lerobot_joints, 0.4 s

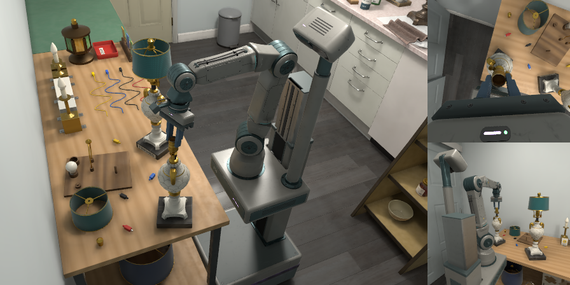R joints 33 -12 37 104 11 77 -19, 413 83 392, 15 7 -99, 36 -93 -1, 31. Torso joints 450. Base. Camera 708 940 1204, -34 -66 -67, -91 41 5
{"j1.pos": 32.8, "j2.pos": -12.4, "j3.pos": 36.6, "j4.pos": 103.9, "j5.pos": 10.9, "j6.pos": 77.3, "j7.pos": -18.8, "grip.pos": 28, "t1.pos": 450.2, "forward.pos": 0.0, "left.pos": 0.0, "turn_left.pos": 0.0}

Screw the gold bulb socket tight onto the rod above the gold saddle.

{"j1.pos": 42.6, "j2.pos": -14.2, "j3.pos": 47.4, "j4.pos": 103.3, "j5.pos": 7.7, "j6.pos": 77.6, "j7.pos": 22.8, "grip.pos": 23, "t1.pos": 450.9, "forward.pos": -0.1, "left.pos": 0.0, "turn_left.pos": 0.0}
